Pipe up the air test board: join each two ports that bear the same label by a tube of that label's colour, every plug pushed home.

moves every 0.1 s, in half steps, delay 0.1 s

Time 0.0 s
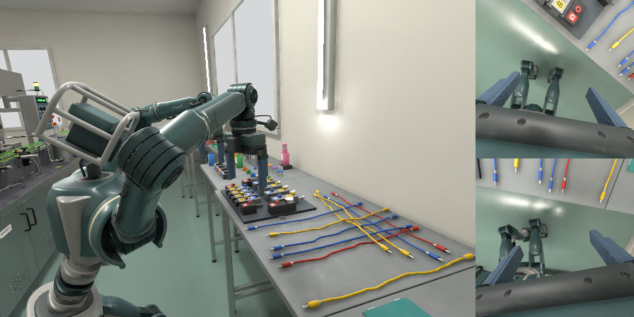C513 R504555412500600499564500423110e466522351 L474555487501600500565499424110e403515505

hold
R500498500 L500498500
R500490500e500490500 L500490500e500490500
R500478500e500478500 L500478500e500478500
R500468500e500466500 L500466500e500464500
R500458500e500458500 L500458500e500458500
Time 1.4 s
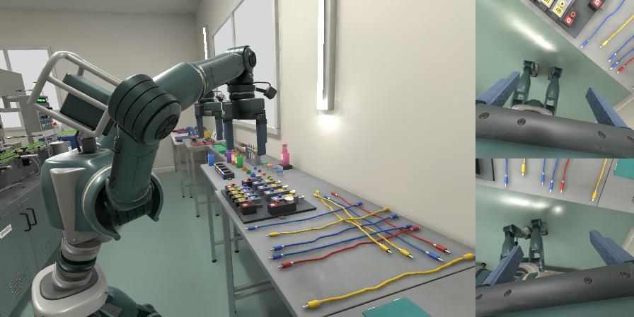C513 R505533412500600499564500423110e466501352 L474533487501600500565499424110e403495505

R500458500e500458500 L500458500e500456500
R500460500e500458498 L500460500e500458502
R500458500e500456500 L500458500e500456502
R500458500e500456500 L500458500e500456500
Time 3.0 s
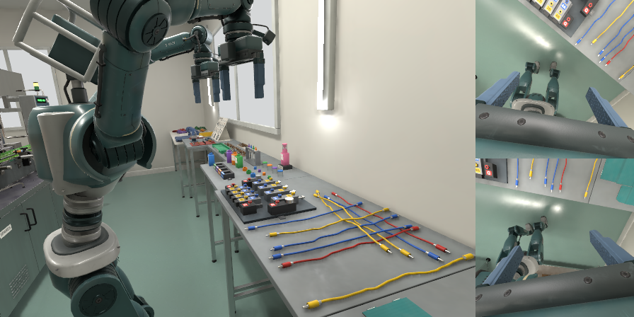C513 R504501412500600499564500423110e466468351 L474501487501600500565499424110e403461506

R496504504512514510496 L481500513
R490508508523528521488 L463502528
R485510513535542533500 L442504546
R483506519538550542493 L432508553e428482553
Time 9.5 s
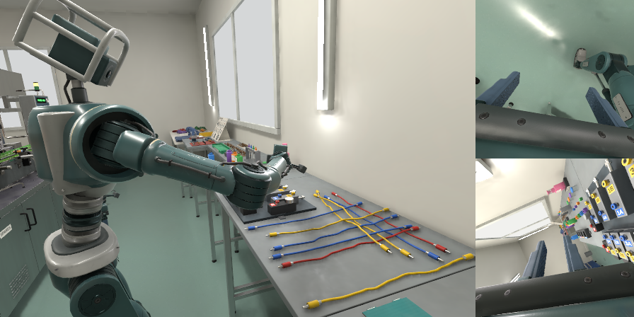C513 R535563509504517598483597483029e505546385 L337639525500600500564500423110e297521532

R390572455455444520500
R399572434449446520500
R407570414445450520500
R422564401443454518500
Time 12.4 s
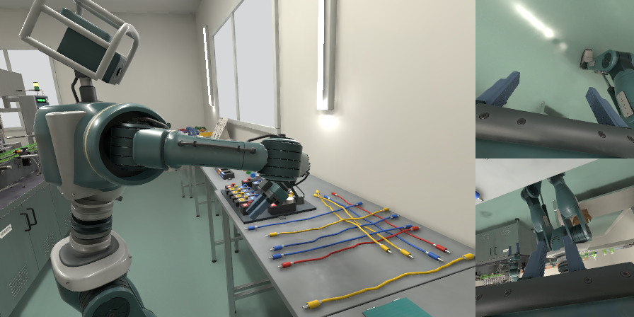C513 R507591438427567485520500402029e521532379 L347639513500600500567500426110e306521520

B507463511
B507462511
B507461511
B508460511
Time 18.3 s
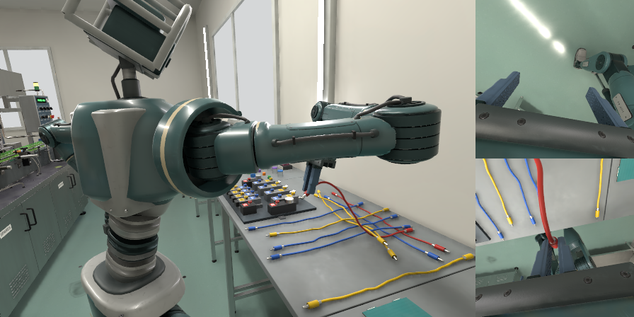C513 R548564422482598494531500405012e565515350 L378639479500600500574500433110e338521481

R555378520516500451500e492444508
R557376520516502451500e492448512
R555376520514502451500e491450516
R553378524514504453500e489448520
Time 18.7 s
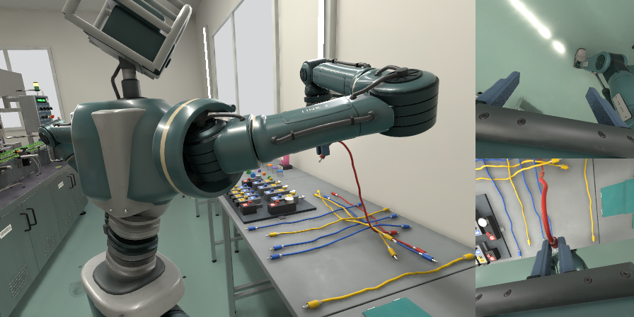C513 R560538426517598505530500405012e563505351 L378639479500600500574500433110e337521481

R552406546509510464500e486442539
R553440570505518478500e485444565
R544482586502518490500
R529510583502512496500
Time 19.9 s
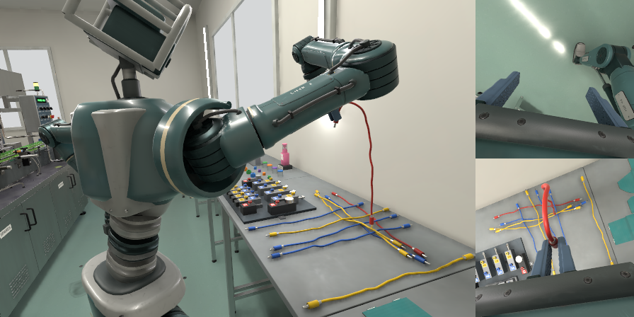C513 R575520446544589507517499402012e560492371 L378639479500600500574500433110e338521481

B529517516
B539522522
B546527527
B552530531
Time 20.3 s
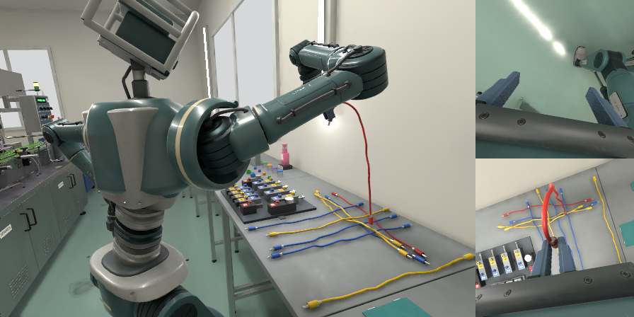C513 R575520464544589509521500402012e564492388 L377639488500600500577500436110e337521489

B556533533
B559534534
B559535534
B556533533
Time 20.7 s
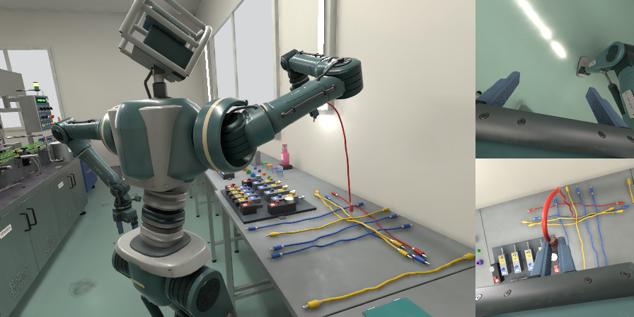C513 R573520502543590513530499405012e569492425 L374639508500600500582500443110e333521505

B551530531
B545526527
B538522522
B529517516
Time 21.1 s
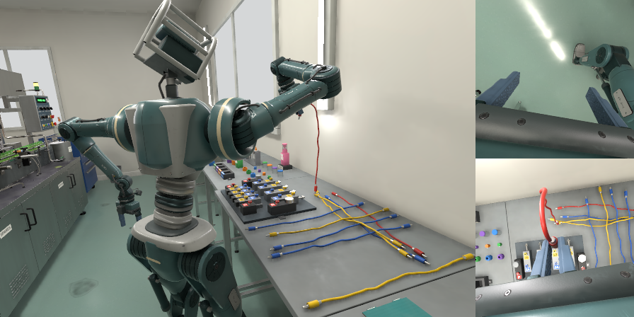C513 R568520539541590517539499408012e570492462 L369639527500600500587500451110e329521520

B518510511
B508504505
hold
hold
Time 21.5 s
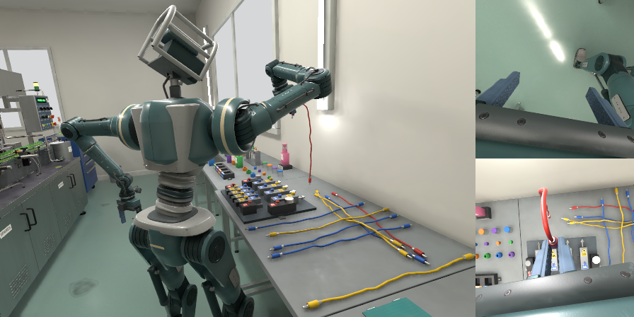C513 R565520554541590518542499409012e570492476 L366639535500600500589499454110e327521526

hold
hold
hold
hold
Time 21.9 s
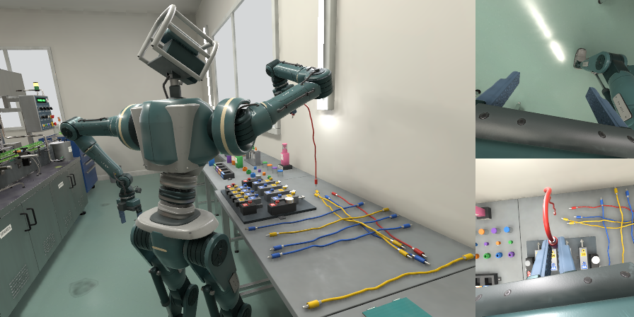C513 R565520553541589518542499409012e570492476 L366639534500600500589500454110e327521526

hold
R498500504500498500500
R485504521502486496500
R470514537504476492500
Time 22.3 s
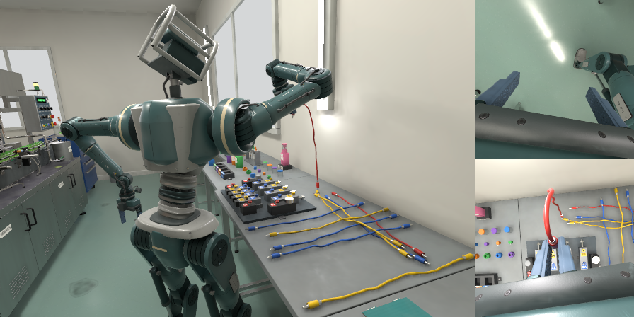C513 R565520553541590518542499409012e570492476 L366639534500600500589500454110e327521526

R459550530504482490500
R451584514504496492500
R438598501504500494500e501526522
R424594499506496492500e495520528
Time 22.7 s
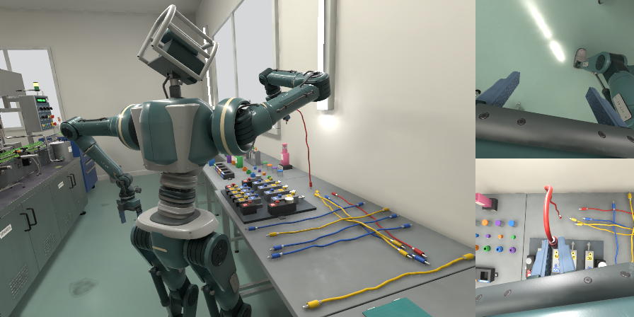C513 R557530559543587525552499414012e570495480 L366639534500600500589500454110e327521526

R414588498506488490500e491520536
R410584500506480492500e486524541
R406580502506470494500e484526543
R404578504506462494500e482526543
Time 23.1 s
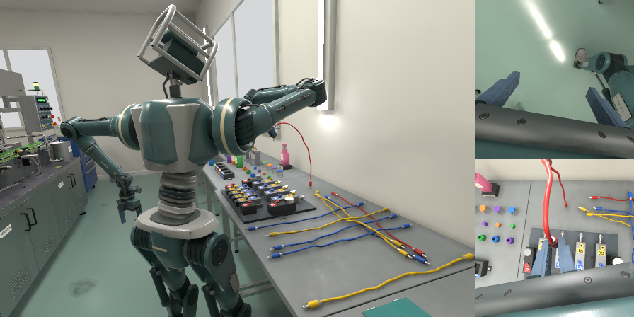C513 R540548558546583533558499419012e568499487 L366639534500600500589500454110e327521526

R402576504504454494500
R400572506504448496500
R402568506504442498500
R408564506504440500500e487532525
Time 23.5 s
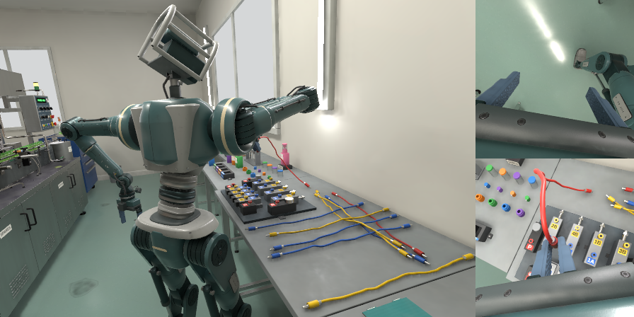C513 R520564559536579549581499441012e564506496 L366639534500600500589500454110e327521526

R412564506504440500500e489532522
R414566508502442500500e487536523
R421578515502446500500e485546525
R433586521502452500500
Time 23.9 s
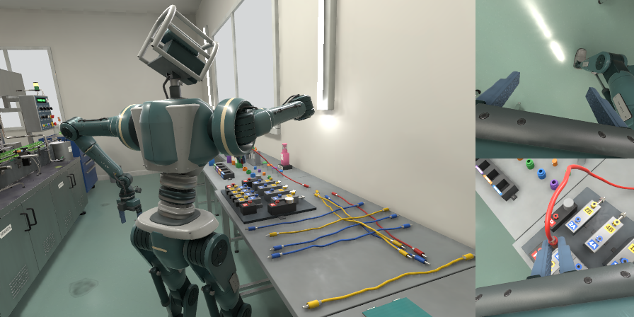C513 R501578561513578561598500480012e561513502 L366639534500600500589500454110e327521525

R457582522502468500500
R481564517500486500500
R496536510
hold
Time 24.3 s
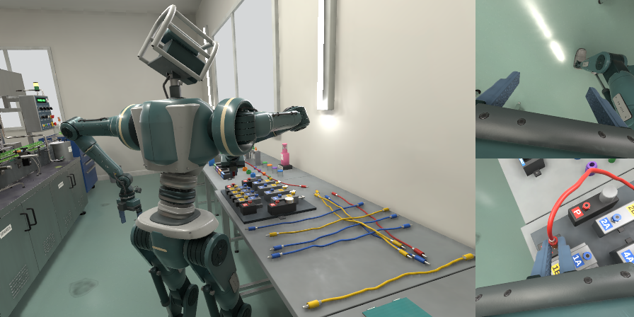C513 R491594565498578563600500504012e558523506 L366639534500600500589500454110e327521526

hold
hold
hold
hold
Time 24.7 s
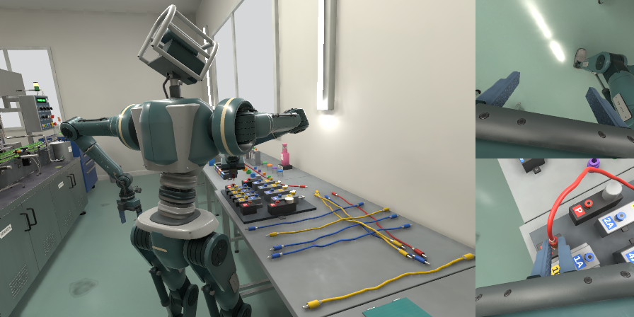C513 R491596565498578563600500504012e558525506 L366639534500600500589500454110e327521526

hold
R502498500
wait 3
R494510504
R490518506502500498500
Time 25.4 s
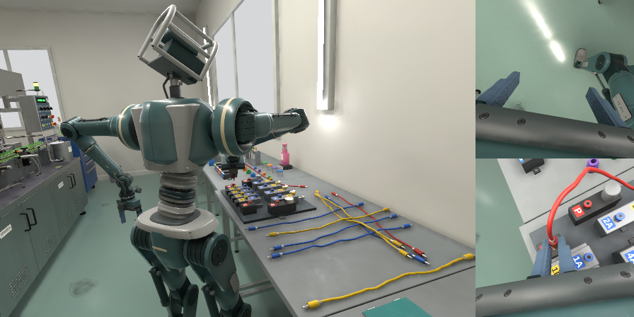C513 R491596565498578563600500503012e558525506 L366639534500600500589500454110e327521526

R492520506
R496516502e492504508
R500512500e496500504
R500508500e496506502
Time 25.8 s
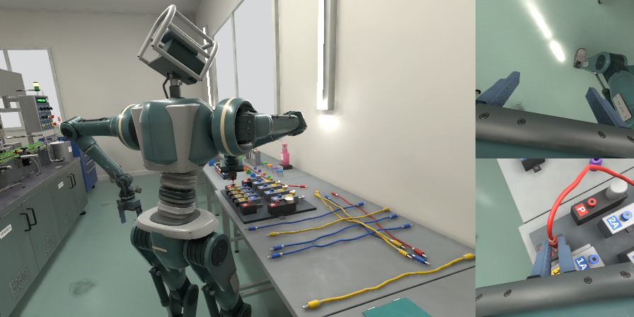C513 R490599566499577563600499503012e556527508 L366639534500600500589500454110e327521526

R500506502e500504500
R500506504
R500510502
R500516500
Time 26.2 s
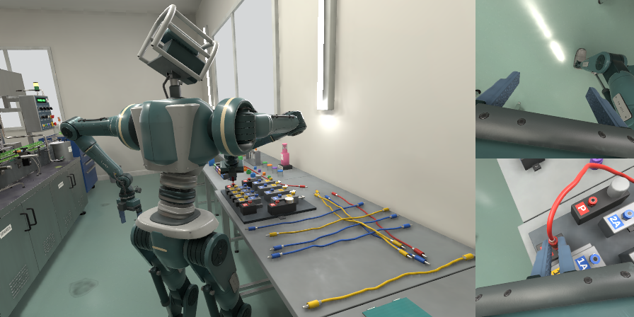C513 R490600566499577563600499503012e556527508 L366639534500600500589500454110e327521526

hold
hold
hold
R500514498
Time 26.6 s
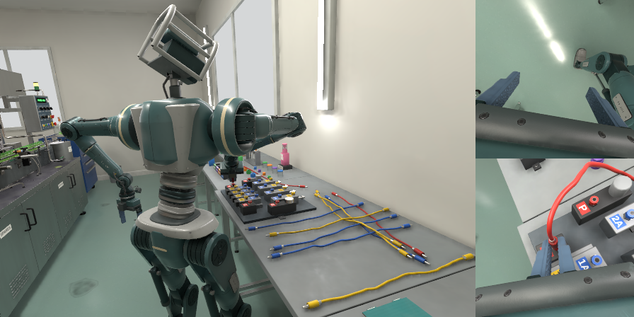C513 R489601566498577564600499504012e555529508 L366639534500600500589500454110e327521526

R500524500
R500532500
R500540500
R502540500
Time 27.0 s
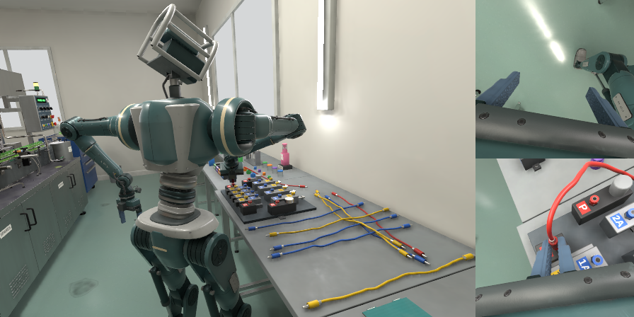C513 R489602566499575566600499504012e555530508 L366639534500600500589500454110e327521526

R502538500
R502524500
R500512500
R500510500
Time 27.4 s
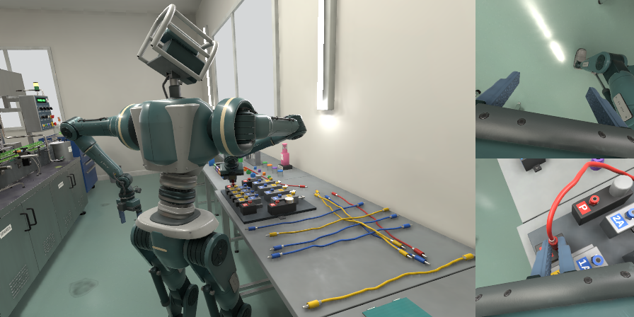C513 R489602566498575566600499504012e555531508 L366639534500600500589500454110e327521526

hold
hold
hold
R500520502500500500500
R500530502504500500500e498518500
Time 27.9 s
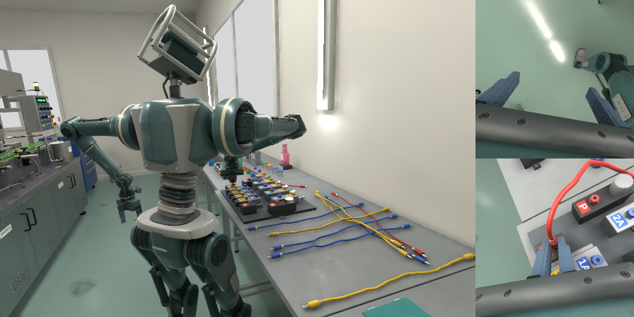C513 R489602566498576565600499504012e555530508 L366639534500600500589500454110e327521526

R502534502506500500500
R502534502504500500500
R502528502504500500500
R502530502502500500500
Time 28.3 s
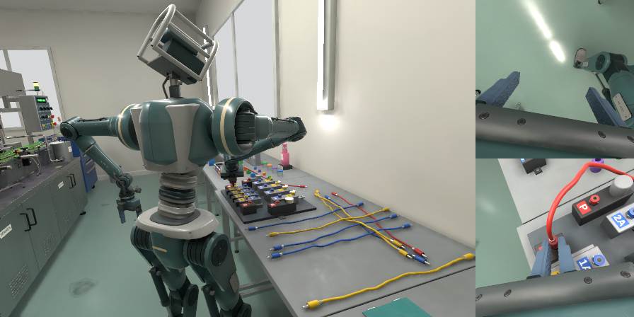C513 R489603566498571570600499504012e556533507 L366639534500600500589500454110e327521526

R502530502494500502500
R502526502486500501500
R502516502
R502504500
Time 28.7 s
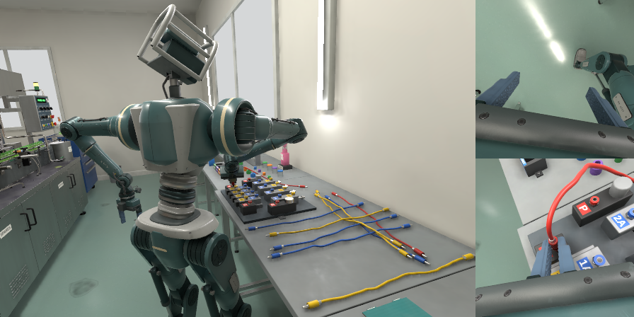C513 R489603566498570571600499504012e556534507 L366639534500600500589500454110e327521526

R500500500
hold
hold
hold
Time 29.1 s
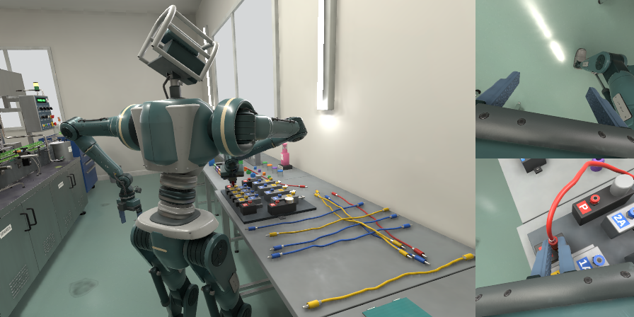C513 R489603566498573569600499504012e556533507 L366639534500600500589500454110e327521525

R500500500496500500500
hold
R500500500498500500511
hold
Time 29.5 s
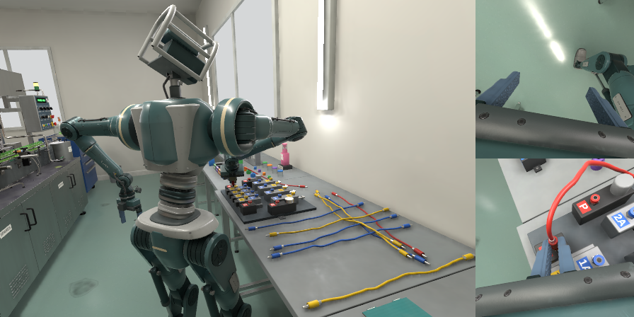C513 R489603566498573568600499504012e556533507 L366639534500600500589500454110e327521525

hold
hold
R502488488
R507464466498498498500e516470489
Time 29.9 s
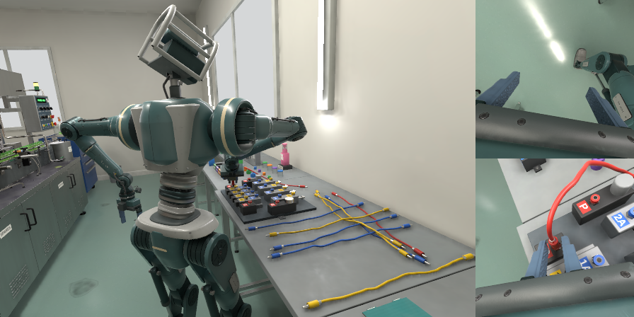C513 R489603566498574568600499504023e556532507 L366639534500600500589500454110e327521525

R530452449488492498500e539438468
R567464439470480497500e559408436
R594484442456472494503e561396420
R608500452452468492500e541402428
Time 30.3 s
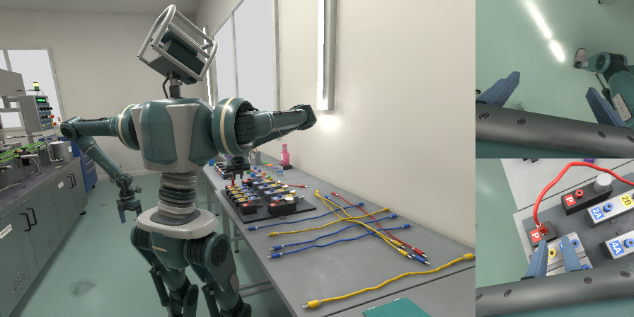C513 R499596556494582557599498513024e563521500 L366639534500600500589500454110e327521526

R609510466452466492500e520416447
R611512477456466490500
R617508483459464486500e515488467
R625508483459462482500e521526471
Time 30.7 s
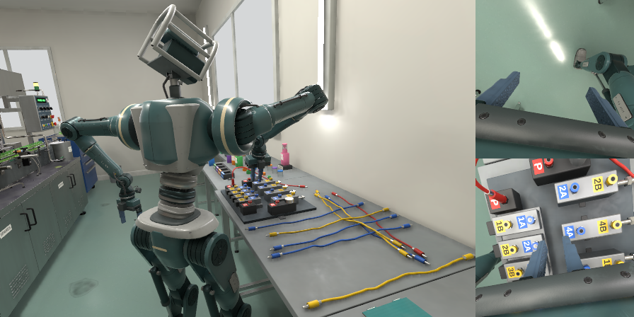C513 R522597549491596526593499536026e569504488 L366639534500600500589500454110e327521526

R629510483459460480503e517542485
R633506489461458476500
R634504494463456472500
R638500498467454471500
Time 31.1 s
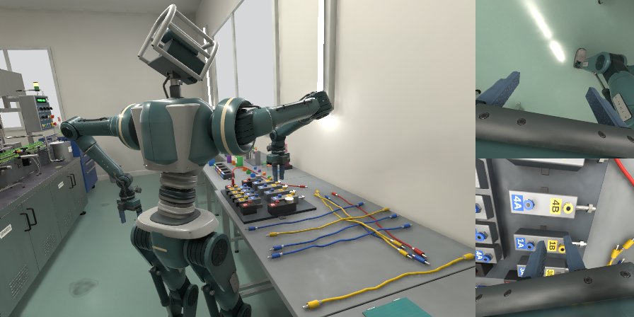C513 R549598546503600496579500561029e572510485 L366639534500600500589500454110e327521526

R634498500471456471500e491518522
R622496503477462471500
R596496504483470475500
R552498504491482484500e496508510
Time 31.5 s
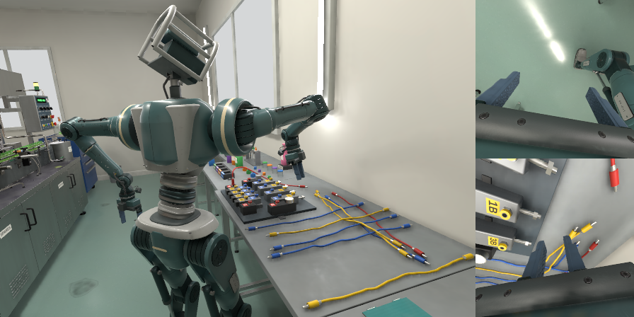C513 R575598546524595481559501581029e570513489 L366639534500600500589500454110e327521525

hold
R502500502
hold
B500501500
B505505500
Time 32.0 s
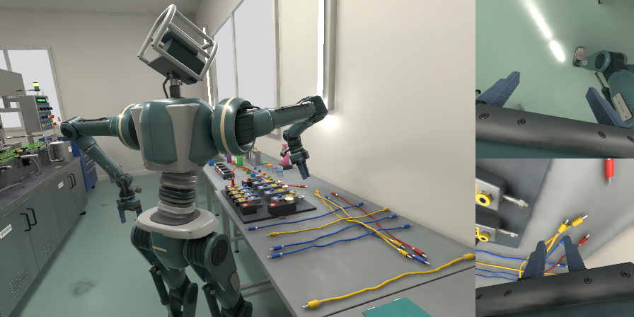C513 R579597547530593480555501584029e570514490 L366639534500600500589500454110e327521526

B512513500
B521522500
B526528500
B529531500
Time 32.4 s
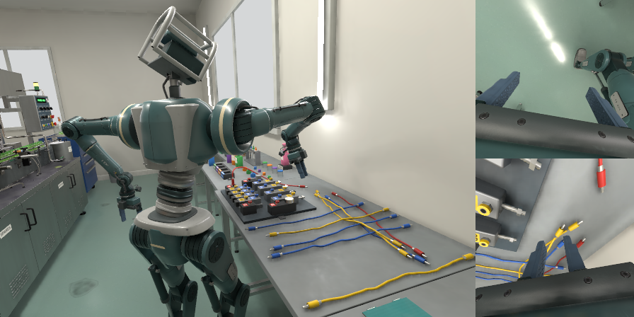C513 R577597552530593480554500584029e568514496 L364639540500600500589500454110e325521532

B529531500
B527529500
B522524500
B515516500
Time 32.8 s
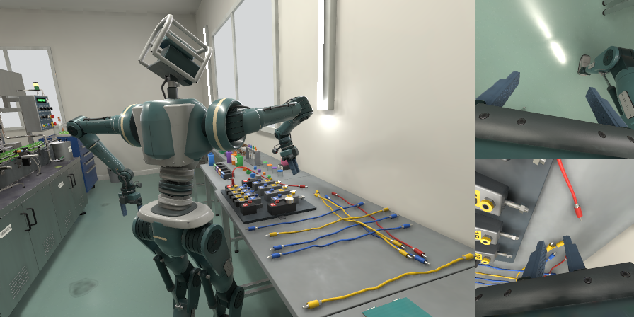C513 R571597569530593480554500584029e562514513 L358639557500600500589500454110e319521548

B507507500
hold
hold
hold
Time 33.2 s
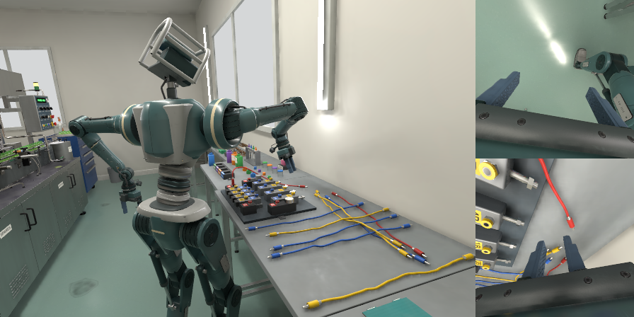C513 R569597575530593480555500584029e560514519 L357639563500600500589500454110e317521554

hold
hold
hold
R499500514496492494500
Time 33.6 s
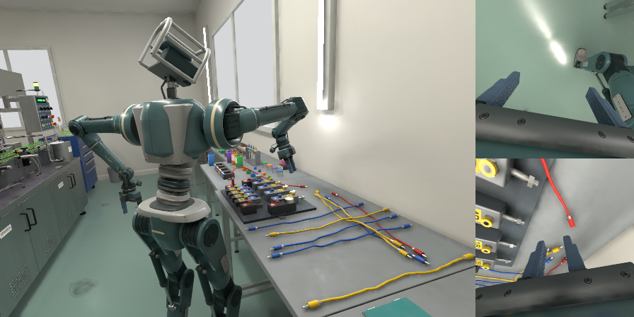C513 R569597575530593480554500584029e560514518 L357639562500600500589500454110e317521554

R499502530491482486500
R511510536485476475500e468524553
R525516533485476471500e470534547
R529528519489484478500
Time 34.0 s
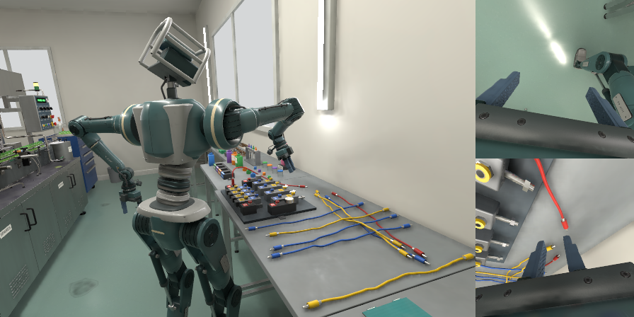C513 R570598580541589478546501589029e556516525 L357639562500600500589500454110e317521554

R524534507495492486500
R514526501
hold
hold
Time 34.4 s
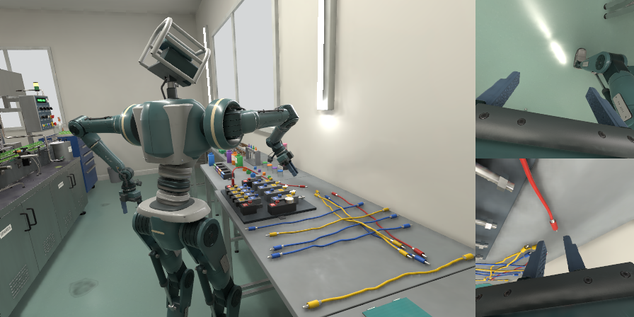C513 R575604582553582477539501592029e553522530 L357639562500600500589500454110e317521554

hold
R500500500
hold
R500502500
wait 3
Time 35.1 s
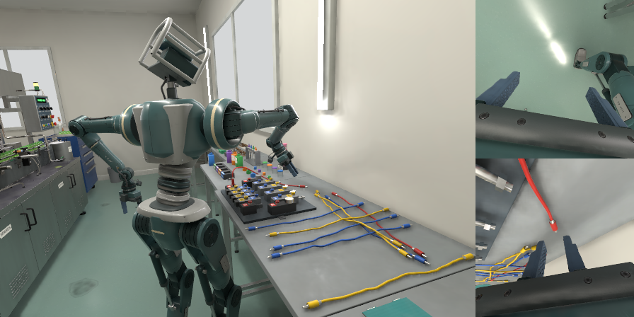C513 R575604582553582477539501592029e553522529 L357639562500600500589500454110e317521554

R510510494500498498500
R522522489498496498500
R533536483496496494500e506532490
R537542486496496490500e504544490
R529550487493496482500e490550504
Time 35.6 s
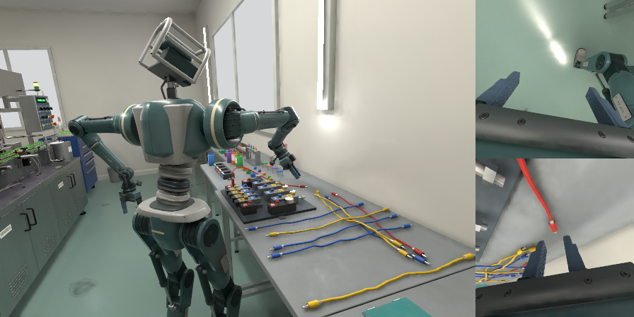C513 R579608580555581478537501593029e553525528 L357639562500600500589500454110e317521554

R518550493491498474500e473556521
R506544496491498476500e469556525
R500530498493500482500e473542517
R500514500496500490500
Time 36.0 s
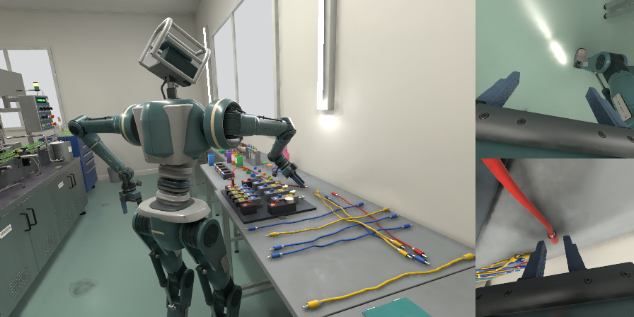C513 R583618579567570474535501594029e549536531 L357639562500600500589500454110e317521554

hold
hold
hold
R500506500500500502471
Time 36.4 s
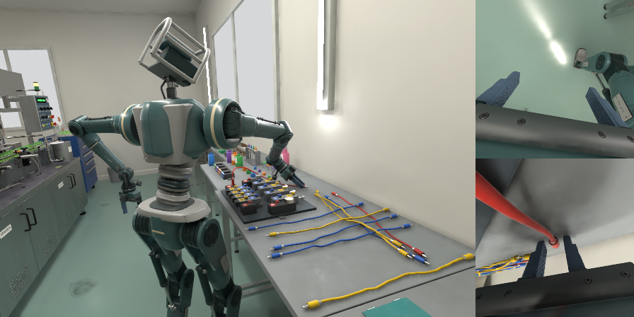C513 R583619579570566473535500594029e547539532 L357639562500600500589500454110e317521554

hold
hold
hold
hold
